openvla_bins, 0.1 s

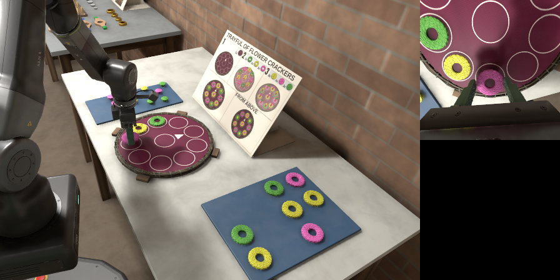R -263 -16 1094, -4 77 63, 26 62 -74, 57. Base. Camera 739, 4 -77 -63

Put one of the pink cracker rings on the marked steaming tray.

128 131 131 128 128 128 127 128 128 128
